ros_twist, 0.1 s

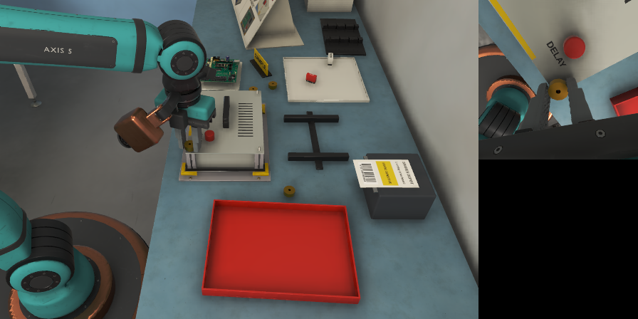R 403 165 75, 0 0 -100, 98 -21 0, 23. Camera 582 -466 671, -8 70 -70, 99 11 0

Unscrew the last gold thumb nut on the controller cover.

twist: {linear: {x: 0.000, y: 0.000, z: 0.000}, angular: {x: 0.00, y: 0.00, z: 2.03}}
gripper: {position: 0.000}
